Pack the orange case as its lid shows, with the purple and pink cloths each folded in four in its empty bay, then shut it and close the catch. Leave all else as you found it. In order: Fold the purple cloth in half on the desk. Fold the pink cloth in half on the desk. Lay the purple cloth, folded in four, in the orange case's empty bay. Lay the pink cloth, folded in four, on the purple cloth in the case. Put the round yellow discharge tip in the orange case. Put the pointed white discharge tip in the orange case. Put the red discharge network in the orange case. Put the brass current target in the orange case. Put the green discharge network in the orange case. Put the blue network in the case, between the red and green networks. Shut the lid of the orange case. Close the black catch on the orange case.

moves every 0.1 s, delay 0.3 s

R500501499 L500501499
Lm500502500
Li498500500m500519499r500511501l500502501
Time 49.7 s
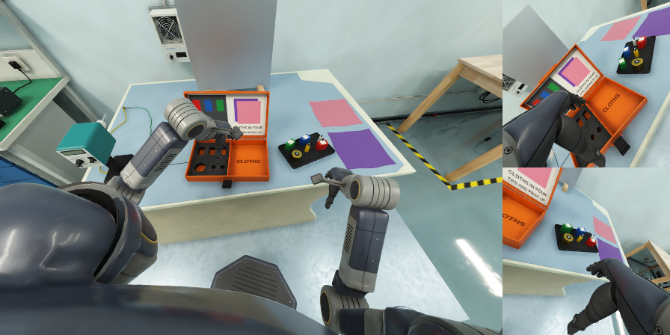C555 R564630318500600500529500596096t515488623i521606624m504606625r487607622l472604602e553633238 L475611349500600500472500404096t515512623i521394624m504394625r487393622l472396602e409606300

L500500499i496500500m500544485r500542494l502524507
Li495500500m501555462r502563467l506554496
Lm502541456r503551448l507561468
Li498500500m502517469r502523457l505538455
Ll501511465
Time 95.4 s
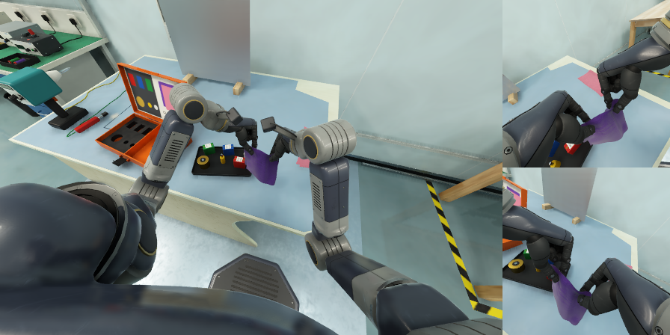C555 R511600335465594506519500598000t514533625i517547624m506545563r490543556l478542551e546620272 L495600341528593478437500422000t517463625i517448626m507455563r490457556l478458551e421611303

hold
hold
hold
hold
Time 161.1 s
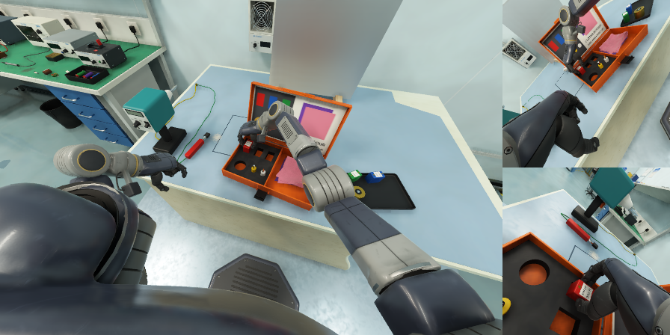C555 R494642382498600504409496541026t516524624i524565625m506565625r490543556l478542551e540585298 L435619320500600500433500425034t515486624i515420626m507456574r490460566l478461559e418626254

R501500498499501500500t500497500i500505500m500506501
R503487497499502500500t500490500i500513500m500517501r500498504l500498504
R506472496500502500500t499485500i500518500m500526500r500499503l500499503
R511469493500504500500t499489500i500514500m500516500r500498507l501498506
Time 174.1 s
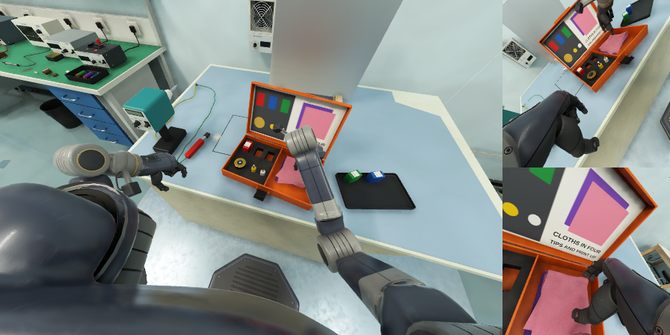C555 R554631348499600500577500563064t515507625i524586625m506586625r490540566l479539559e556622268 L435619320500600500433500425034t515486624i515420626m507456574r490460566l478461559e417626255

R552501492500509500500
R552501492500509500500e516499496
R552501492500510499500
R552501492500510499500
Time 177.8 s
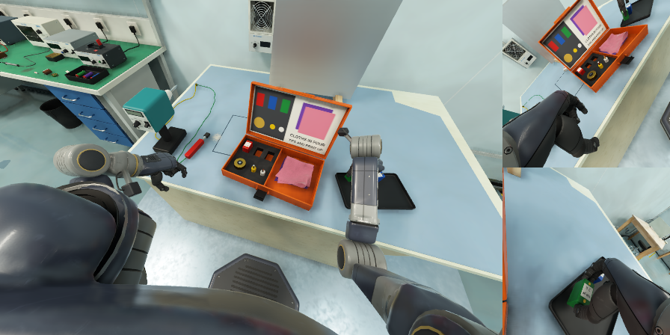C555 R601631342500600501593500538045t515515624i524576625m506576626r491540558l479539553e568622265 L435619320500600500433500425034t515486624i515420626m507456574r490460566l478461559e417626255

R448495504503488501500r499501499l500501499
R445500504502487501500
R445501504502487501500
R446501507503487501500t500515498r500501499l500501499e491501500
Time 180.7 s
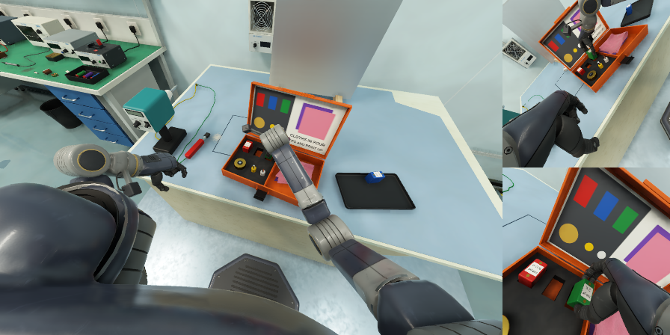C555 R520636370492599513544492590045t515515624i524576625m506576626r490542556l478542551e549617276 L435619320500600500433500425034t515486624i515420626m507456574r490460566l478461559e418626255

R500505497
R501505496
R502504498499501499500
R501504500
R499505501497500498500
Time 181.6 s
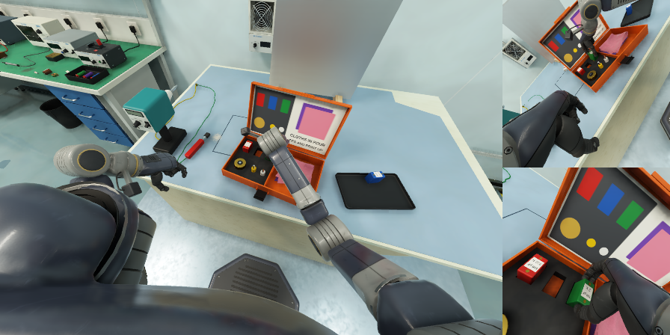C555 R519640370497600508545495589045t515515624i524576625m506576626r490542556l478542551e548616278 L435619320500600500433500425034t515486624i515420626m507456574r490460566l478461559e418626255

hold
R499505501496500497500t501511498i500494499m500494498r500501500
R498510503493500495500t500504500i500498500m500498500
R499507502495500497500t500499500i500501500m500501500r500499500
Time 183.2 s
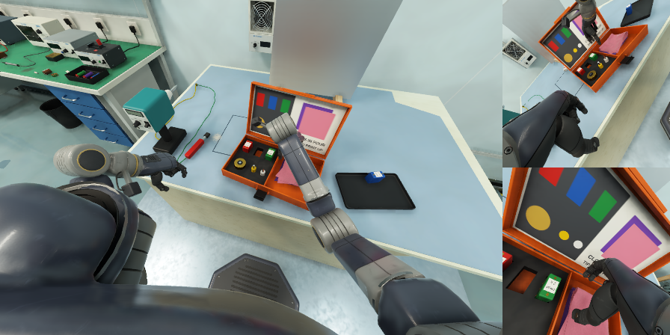C555 R538631361502600500561499580065t515507624i524586625m506587626r490540564l478540557e554617276 L435619320500600500433500425034t515486624i515420626m507456574r490460566l478461559e418626255

R551501479500514500500
R551501482500514500500
R553501485500514500500
R554502489500514500500
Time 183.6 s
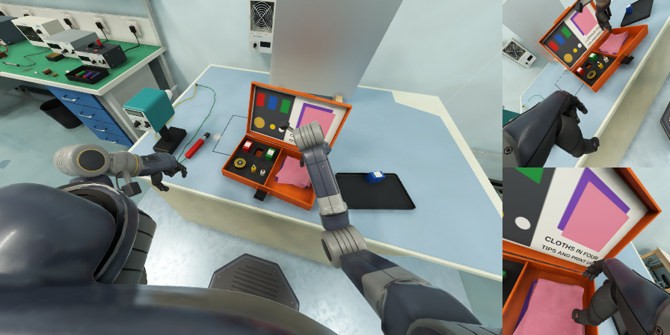C555 R561631351501600500577499564065t515507624i524586625m506586626r490540566l479540559e560622269 L435619320500600500433500425034t515486624i515420626m507456574r490460566l478461559e418626255

R555501493500514500500
R554501494500514500500
R554501494500513500500e517494503
R554501494500513500500
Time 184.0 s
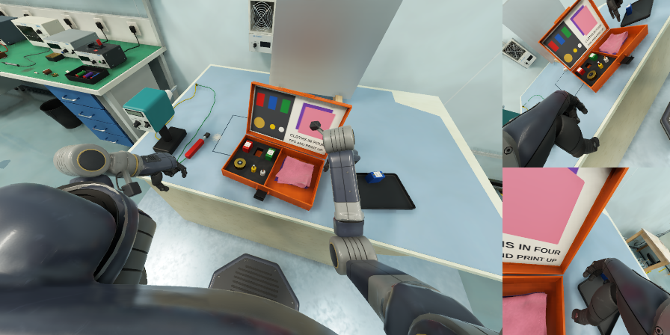C555 R587631345500600500590500543065t515507624i524586625m506586626r490540566l479540559e565622267 L435619320500600500433500425034t515486624i515420626m507456574r490460566l478461559e418626255

R555501494500514500500
R554501494501514500500
R550501495501512499500
R531501496500507499500
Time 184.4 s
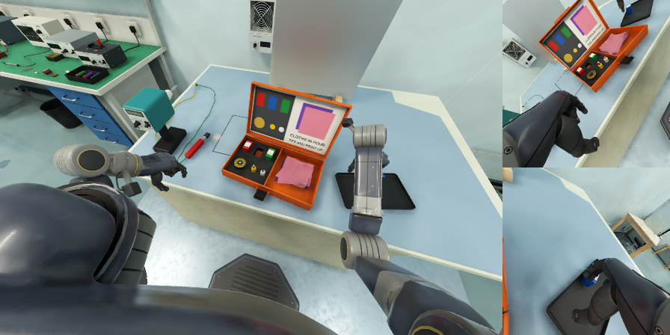C555 R608632343500600500596501527065t515507624i524586625m506586626r490540566l479540559e572619269 L435619320500600500433500425034t515486624i515420626m507456574r490460566l478461559e418626255

R510500498
hold
hold
hold
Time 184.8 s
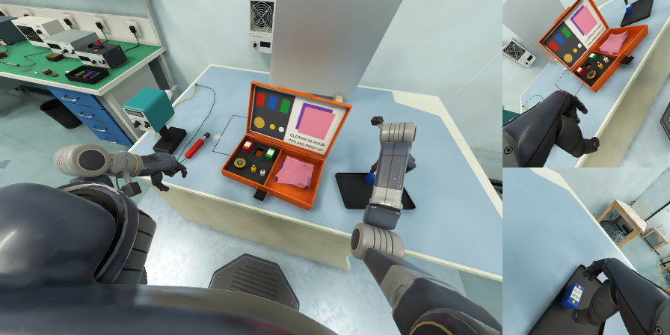C555 R625632341500600500599500512065t515507624i524586625m506586626r490540566l479540559e576616271 L435619320500600500433500425034t515486624i515420626m507456574r490460566l478461559e417626255

hold
hold
hold
R499501500
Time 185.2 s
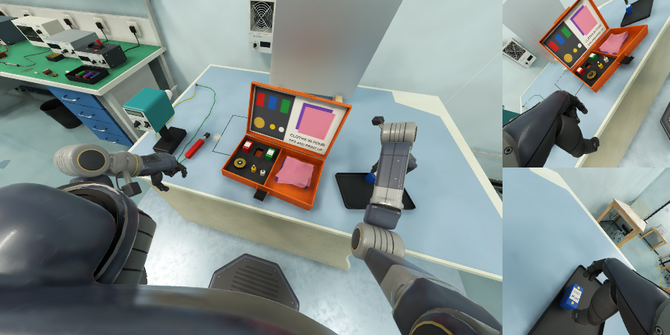C555 R625632341500600500599500513065t515507624i524586625m506586626r490540566l479540559e576616271 L435619320500600500433500425034t515486624i515420626m507456574r490460566l478461559e418626255

hold
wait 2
R499514499500501500500t500505500i500495500m500495500
R499526499
R500527499t500505500i500495500m500495499
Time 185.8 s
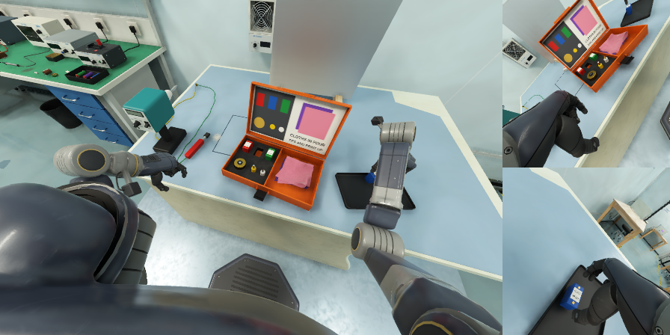C555 R625632341500600500599500513065t515507624i524586625m506586626r490540566l479540559e576616271 L435619320500600500433500425034t515486624i515420626m507456574r490460566l478461559e418626255

R500520500t500504500i500495500m500494499
R500511499t500504500i500495500m500495500
Rt500504500i500495500m500495500
R500501499t500504500i500495500m500495500
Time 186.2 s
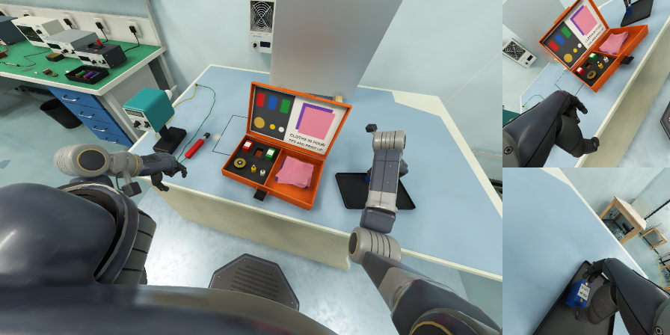C555 R625642342500600500599500512053t515512624i524580625m506580625r490540566l479540559e574618268 L435619320500600500433500425034t515486624i515420626m507456574r490460566l478461559e417626255

Rt500502500i500499500m500499500
Rt500508499i499498499m500498499r500500499l500500499
Rt501514498i499495499m500496498r500500497l500500497
Rt501515498i499494499m500494498
Rt501515498i500492499m500492499r500500497
Rt501514498r500500497l501501498
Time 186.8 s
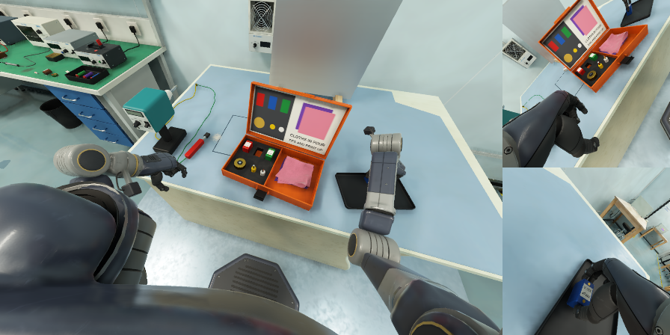C555 R625643342500600500599500512047t515515624i524577625m506577625r490540565l479540559e574619268 L435619320500600500433500425034t515486624i515420626m507456574r490460566l478461559e418626255

Rl501501498
R500496499r500500497l500501498
R500477499
R498457500r500501497l500500498
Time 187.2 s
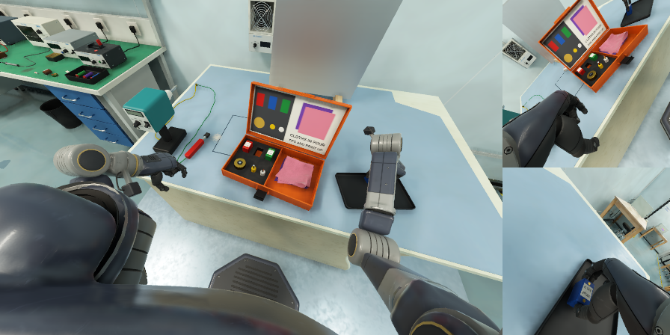C555 R625643341500600500599500512045t515516624i524576625m506576625r490540561l479541555e574619268 L435619320500600500433500425034t515486624i515420626m507456574r490460566l478461559e418626255

R484457501501497500500
R469469503501493500500r499501498l500501498
R457484505501490500500
R449495505502488501500e488508495
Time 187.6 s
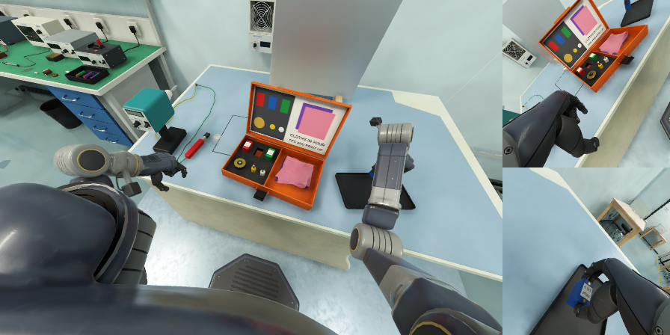C555 R622629342500600501599500513045t515516624i524576625m506576625r491541558l479541553e575616272 L435619320500600500433500425034t515486624i515420626m507456574r490460566l478461559e417626255

R446501505502488501500r500501499l500500499
R446501506502488500500
R446501506502487500500
R446500506502487501500
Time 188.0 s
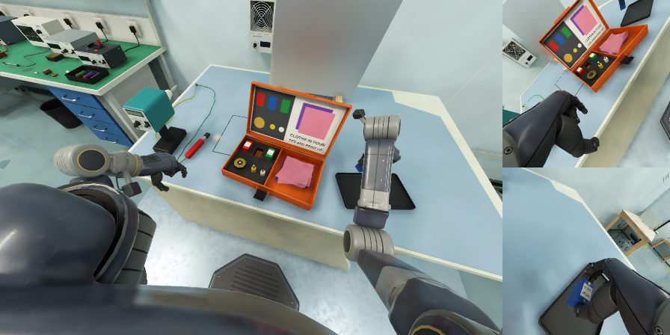C555 R598625345500600504595499532045t515516624i524576625m506576625r490542556l478542551e569618270 L435619320500600500433500425034t515486624i515420626m507456574r490460566l478461559e417626255

R446500506502488501500
R446501507502488500500
R447501510502487500500
R448500513502487501500
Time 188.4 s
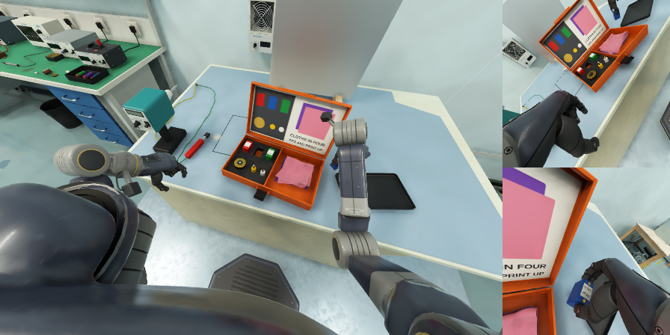C555 R574625348499600507587498550045t515516624i524576625m506576625r490542556l478542551e563621269 L435619320500600500433500425034t515486624i515420626m507456574r490460566l478461559e418626255

R449500517502487501500
R450500519502487500500
R451500521502486500500e490490514
R451500522502486501500e490489515
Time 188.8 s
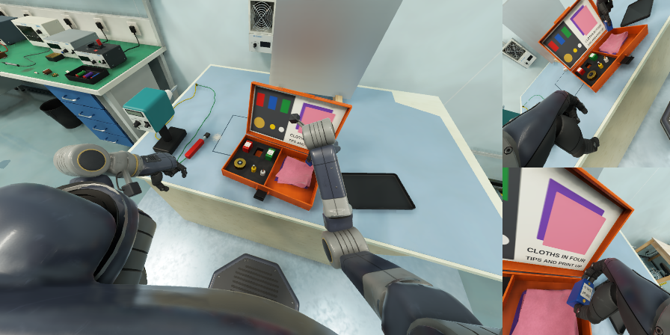C555 R554625354497600509577497564045t515516624i524576625m506576625r490542556l478542551e557620272 L435619320500600500433500425034t515486624i515420626m507456574r490460566l478461559e418626255

R452500523503487501500e487488515
R452500523503487500500e485487515
R452500522503487500500
R453502522502487501500
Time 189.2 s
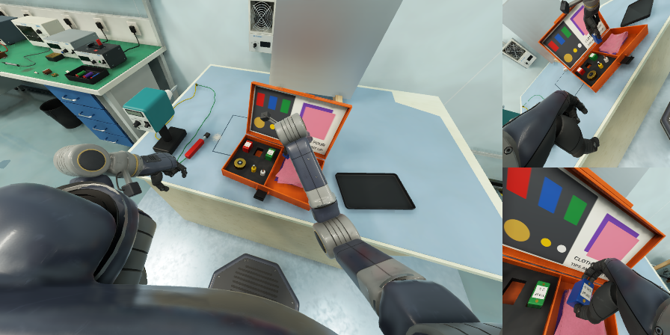C555 R532625364495599511562495578045t515516624i524576625m506576625r490542556l478542551e551615278 L435619320500600500433500425034t515486624i515420626m507456574r490460566l478461559e418626255

R460513519502489501500
R470524515502492501500
R485523508
R496515502501499500500
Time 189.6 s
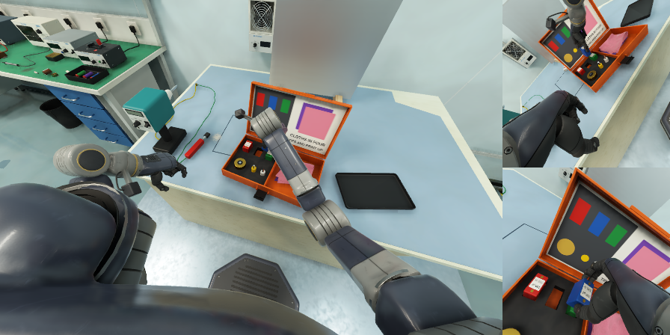C555 R511627374493599512546493588045t515516624i524576625m506576625r490542556l478542551e544609284 L435619320500600500433500425034t515486624i515420626m507456574r490460566l478461559e418626255

R501509500
R502505499
R501503499
R501502499
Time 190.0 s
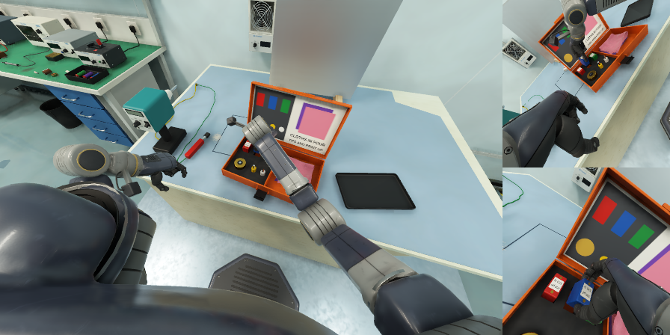C555 R507634377492599513543492590045t515516624i524576625m506576625r490542556l478542551e543609284 L435619320500600500433500425034t515486624i515420626m507456574r490460566l478461559e418626255

hold
hold
hold
hold
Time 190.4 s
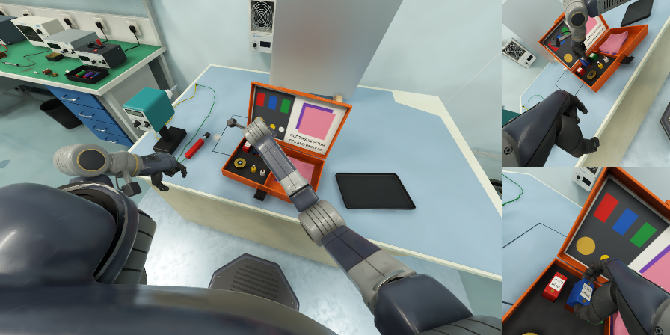C555 R507635376492599513543492590045t515516624i524576625m506576625r490542556l478542551e543610283 L435619320500600500433500425034t515486624i515420626m507456574r490460566l478461559e418626255

hold
R501500499
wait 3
R500502497500500499500
R499503496499500498500
R499503497
R500503498500501499500
R501504497
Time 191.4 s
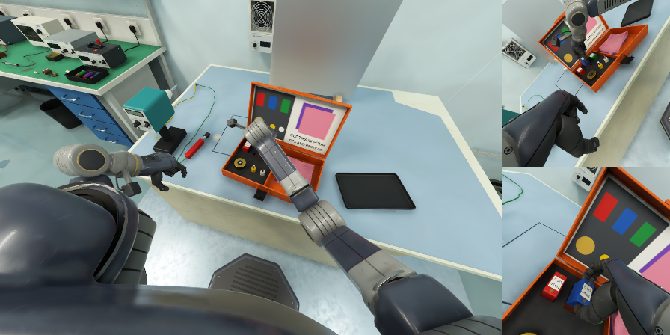C555 R507636376494599512543492590045t515516624i524576625m506576625r490542556l478542551e543610283 L435619320500600500433500425034t515486624i515420626m507456574r490460566l478461559e418626255

R501504496
R501504497
R500504499499499499500
R499505502496500497500
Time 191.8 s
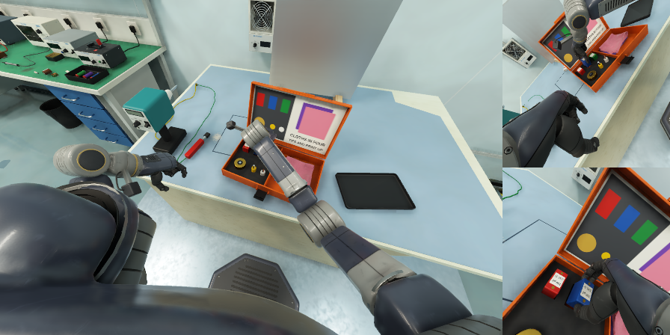C555 R507637375495599512544492589045t515516624i524576625m506576625r490542556l478542551e543611282 L435619320500600500433500425034t515486624i515420626m507456574r490460566l478461559e418626255

R498506503495500497500
R499504501497500498500
hold
hold
